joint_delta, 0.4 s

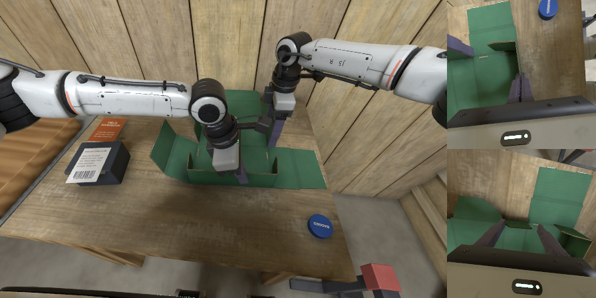R joints 94 16 -104 59 -80 80 -48, 591 -124 56, 2 0 -100, -100 1 -2, 91. L joints 90 22 -98 103 90 -65 -9, 412 -33 50, 2 -31 -95, -100 0 -2, 2. Torso joints 314. Base. Camera 145 5 480, 65 4 -76, 6 -100 0

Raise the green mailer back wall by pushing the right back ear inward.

R524536503584506515546489 L484497491491496510494498 T499 B500500500
